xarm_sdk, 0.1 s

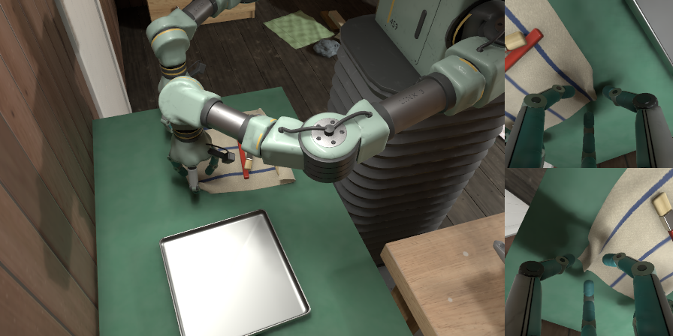R 617 -74 40, -1 5 -100, -21 98 5, 48, tips 0 -32 146, 28 16 146, -27 16 146. L 609 117 40, -1 -5 -100, 13 99 -5, 48, tips 0 32 147, 28 -16 147, -27 -16 147. Base. Camera 613 714 753, -14 -63 -76, -98 22 0
right.set_servo_cartesian([617.1, -73.7, 39.9, 177.0, 0.0, -167.6])
right.set_gripper_position(286)
right.move_thumb(0.0, -32.2, 146.4)
right.move_index(27.7, 16.1, 146.4)
right.move_middle(-27.5, 15.6, 146.4)
left.set_servo_cartesian([609.2, 117.0, 40.3, -177.1, 0.1, 172.4])
left.set_gripper_position(289)
left.move_thumb(0.0, 32.4, 147.1)
left.move_index(27.8, -16.3, 146.9)
left.move_middle(-27.5, -15.9, 146.6)
base.move(0.0, 0.0, 0.0)

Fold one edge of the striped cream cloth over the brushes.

right.set_servo_cartesian([596.6, -82.2, 63.3, 174.1, 0.3, -170.9])
right.set_gripper_position(290)
right.move_thumb(0.0, -32.0, 146.9)
right.move_index(27.9, 16.4, 146.7)
right.move_middle(-27.5, 15.8, 146.3)
left.set_servo_cartesian([587.7, 124.7, 64.0, -174.2, 0.5, 176.0])
left.move_thumb(0.0, 32.7, 146.8)
left.move_index(28.0, -16.6, 147.0)
left.move_middle(-28.3, -15.9, 146.7)
base.move(0.1, 0.1, 0.0)
